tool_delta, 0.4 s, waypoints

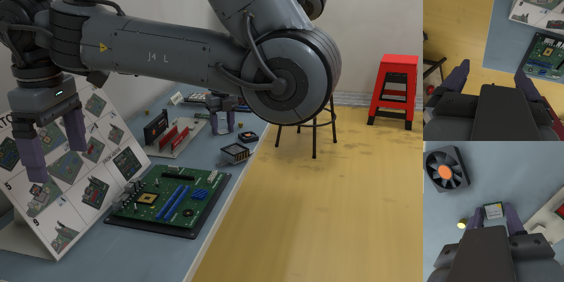R 11 538 1233, 0 100 0, -94 0 -35, 46. L -252 285 570, 0 100 0, 27 0 96, 94. Base. Camera 550, -2 42 91, 100 5 0

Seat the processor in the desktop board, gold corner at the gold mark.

R500500502500500500486 L500500500 B500500500
